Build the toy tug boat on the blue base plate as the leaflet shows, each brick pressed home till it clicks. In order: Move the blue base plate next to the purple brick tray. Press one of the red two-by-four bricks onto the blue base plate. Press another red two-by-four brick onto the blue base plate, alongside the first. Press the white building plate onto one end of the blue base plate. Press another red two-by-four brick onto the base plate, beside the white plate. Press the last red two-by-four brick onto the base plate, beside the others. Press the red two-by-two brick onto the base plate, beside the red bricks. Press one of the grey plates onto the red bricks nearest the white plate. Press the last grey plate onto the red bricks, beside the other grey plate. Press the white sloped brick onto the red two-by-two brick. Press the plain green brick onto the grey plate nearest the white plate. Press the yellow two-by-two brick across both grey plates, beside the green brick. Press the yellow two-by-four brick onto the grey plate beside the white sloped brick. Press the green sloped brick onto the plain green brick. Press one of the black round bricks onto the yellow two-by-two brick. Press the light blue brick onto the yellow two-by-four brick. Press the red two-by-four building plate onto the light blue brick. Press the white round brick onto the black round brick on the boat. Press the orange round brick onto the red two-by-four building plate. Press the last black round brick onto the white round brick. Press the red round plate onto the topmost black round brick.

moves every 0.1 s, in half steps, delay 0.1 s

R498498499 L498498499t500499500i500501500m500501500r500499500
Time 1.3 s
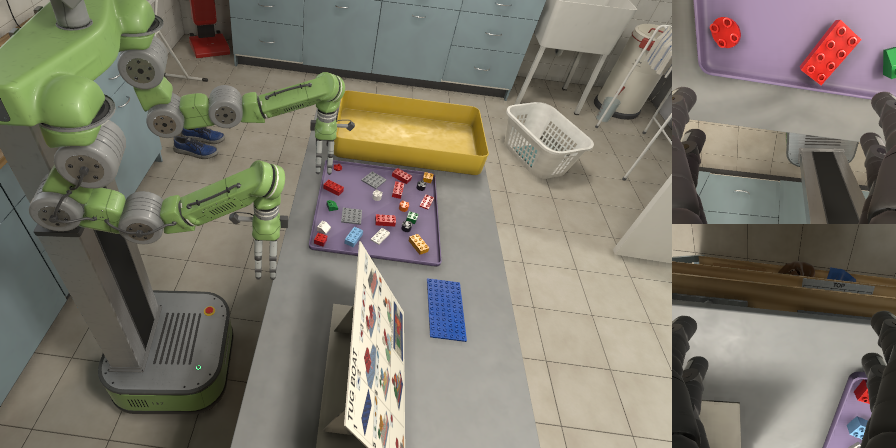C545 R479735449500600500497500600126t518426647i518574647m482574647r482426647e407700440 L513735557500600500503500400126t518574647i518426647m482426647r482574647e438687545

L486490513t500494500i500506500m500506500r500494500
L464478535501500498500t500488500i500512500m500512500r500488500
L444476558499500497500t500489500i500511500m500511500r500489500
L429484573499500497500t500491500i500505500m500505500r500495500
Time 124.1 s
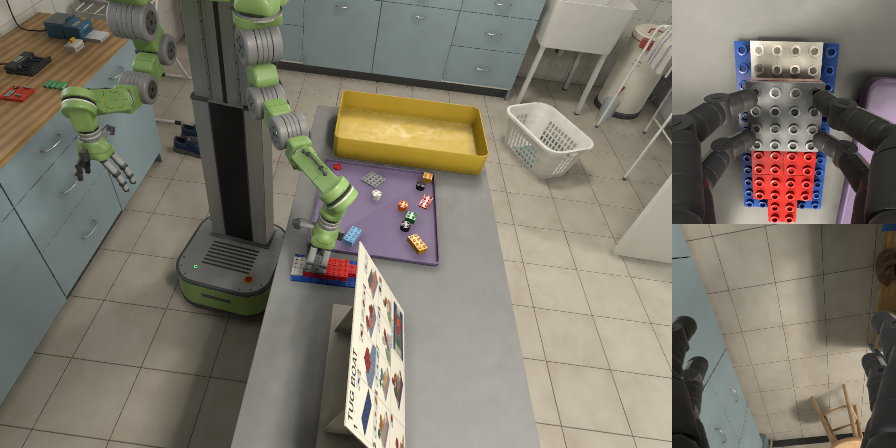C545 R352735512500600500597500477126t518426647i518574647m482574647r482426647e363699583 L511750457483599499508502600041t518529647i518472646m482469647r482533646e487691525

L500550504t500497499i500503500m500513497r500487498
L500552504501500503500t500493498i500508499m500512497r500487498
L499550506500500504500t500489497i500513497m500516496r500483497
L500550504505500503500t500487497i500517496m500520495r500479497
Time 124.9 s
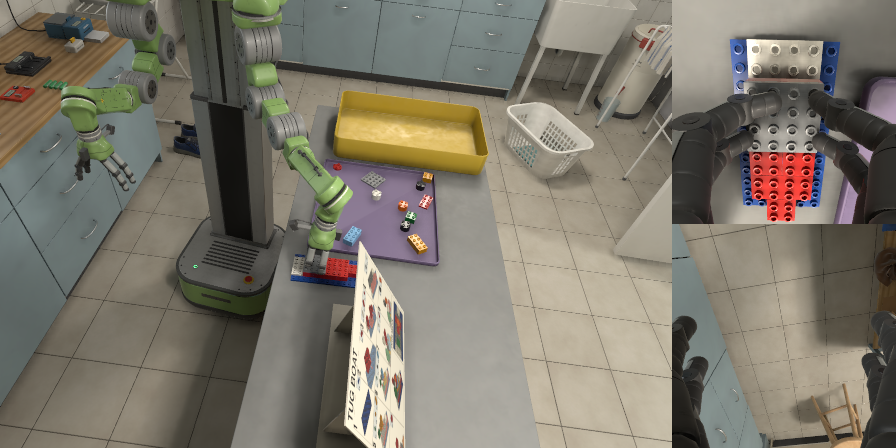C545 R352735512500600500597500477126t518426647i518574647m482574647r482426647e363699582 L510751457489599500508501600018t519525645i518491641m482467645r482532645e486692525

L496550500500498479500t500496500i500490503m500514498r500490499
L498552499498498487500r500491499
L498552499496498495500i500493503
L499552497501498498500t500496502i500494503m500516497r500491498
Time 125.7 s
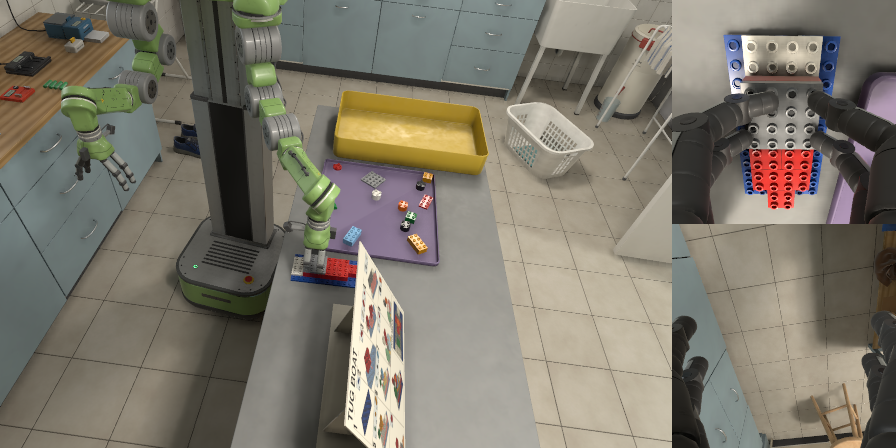C545 R352735512500600500597500477126t518426647i518574647m482574647r482426647e363699582 L510751458497600500509500600021t519525644i518488642m482467646r482531646e482694526

L502536501502498522500t499496500i500495502m500515498r500490498
L502528501502498517500t499497500i500494502m500512499r500492500
L501518503502498513500t500498500i500494502m500510500r500493501
L499508502m500509500r500493501
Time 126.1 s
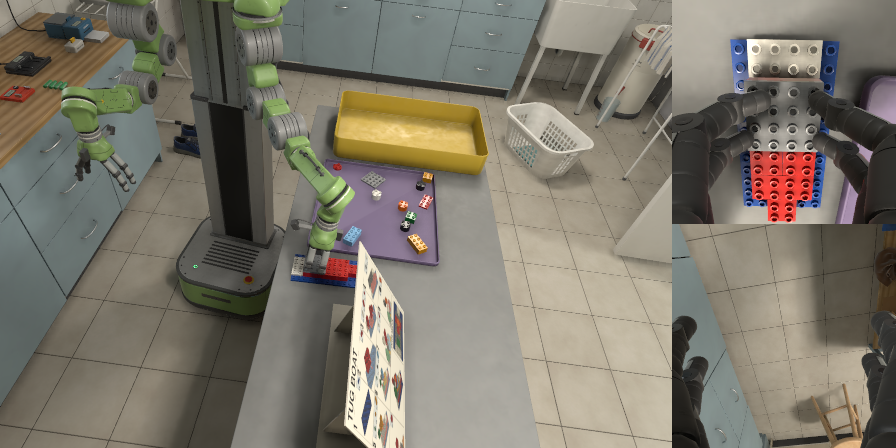C545 R352735512500600500597500477126t518426647i518574647m482574647r482426647e363699582 L511750457485599500509501600028t518525646i518481645m482467646r482532645e486692526

L498500503502500505500t500501500i500496500m500507499r500495500
L497500505t500505501i500493501m500504500r500495501
hold
Li500495501m500505500r500494501
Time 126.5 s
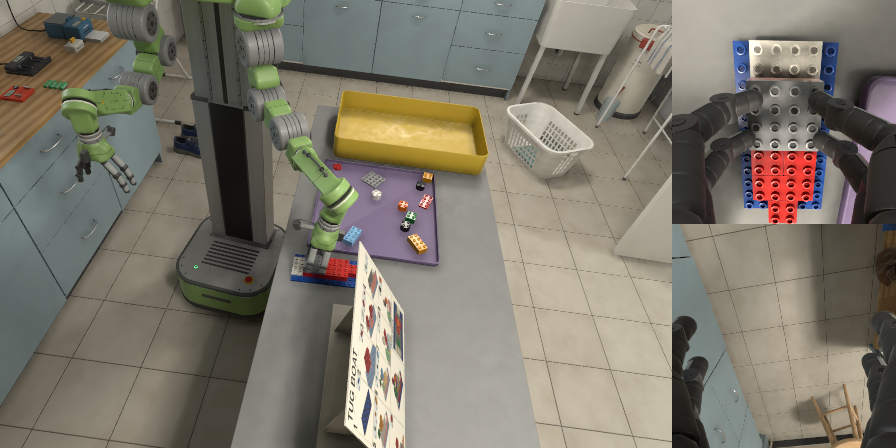C545 R353735511500600500597500477126t518426647i518574647m482574647r482426647e363699582 L511750457482598501509501600036t518526646i518475646m482468647r482532646e487691525

Lr500493500
Lt500504500i500495500m500503499r500497500
L499502502t500509500i500490500m500497499r500504500
L499500502t500514500i500486500m500490499r500512500
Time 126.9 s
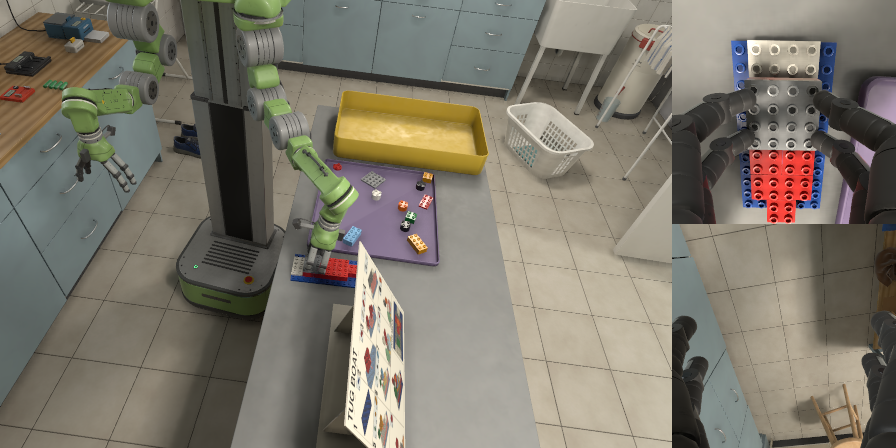C545 R353735511500600500597500477126t518426647i518574647m482574647r482426647e363699583 L511750457482598501509501600045t518530646i518470646m482467647r482531647e487690525

Lt500517500i500483500m500482499r500520499
L498498503t500517500i500483500m500481500r500523499
Lt500511500m500488500r500514499
L498496503r500505500
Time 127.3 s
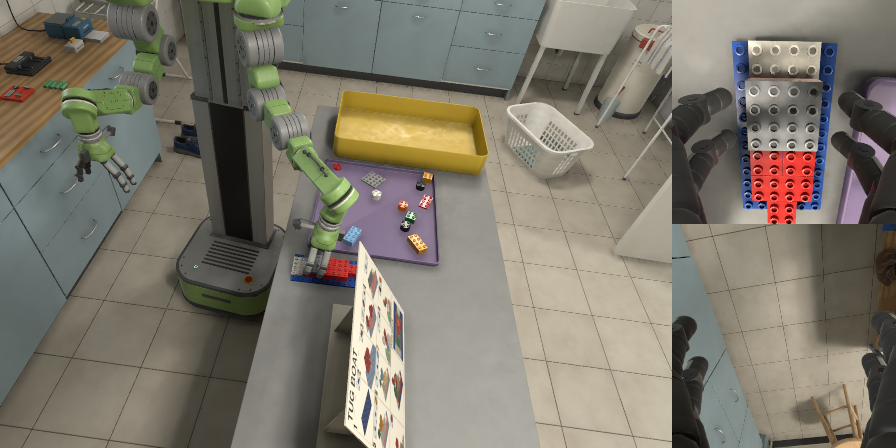C545 R353735511500600500597500477126t518426647i518574647m482574647r482426647e363699583 L511750457482598501509501600084t518551647i518451647m482450647r482552647e487690526

hold
hold
hold
L501478510t500491500i500505500m500505500r500495500
L508460523500502500500r500490500
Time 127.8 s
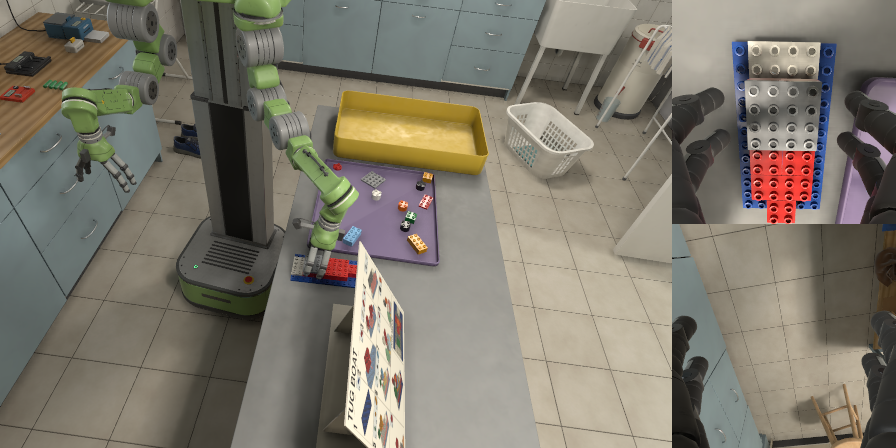C545 R353735511500600500597500477126t518426647i518574647m482574647r482426647e363699583 L511750457482598501509501600091t518553647i518447646m482447647r482554647e487690526

L522462551500508500500t500494500i500505500m500505500r500495500e502494529
L533476580502514501500t500499500i500505500m500505500r500495500e504506546
L539490593502516501500t500501500i500505500m500505500r500497500
L540500596502516501500
